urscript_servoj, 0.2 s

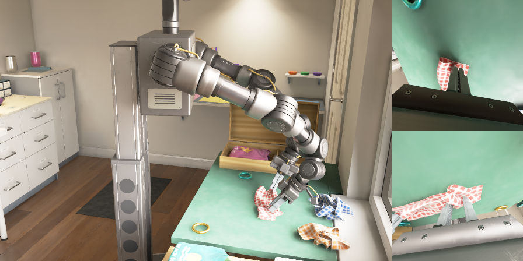R joints 71 4 -130 47 -66 45 -31, 439 -160 25, -60 13 -79, -23 -97 1, 25. L joints 72 -11 -130 43 -56 38 51, 466 6 26, -43 -15 -89, 89 -24 -39, 2. Torso joints 801. Base. Camera 209 -1473 742, -4 95 -31, 100 4 1
servoj([1.2384, 0.0644, -2.2700, 0.8256, -1.1465, 0.7773, -0.5402]) # right
rq_move(196) # right
servoj([1.2524, -0.1942, -2.2615, 0.7495, -0.9741, 0.6679, 0.8831]) # left
rq_move(251) # left
set_torso([0.801])
set_base([0.000, 0.000, 0.0000])

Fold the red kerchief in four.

servoj([1.2404, 0.0633, -2.2708, 0.8256, -1.1475, 0.7793, -0.5401]) # right
servoj([1.2517, -0.1953, -2.2622, 0.7482, -0.9737, 0.6689, 0.8830]) # left
rq_move(247) # left
set_base([0.000, 0.000, 0.0003])
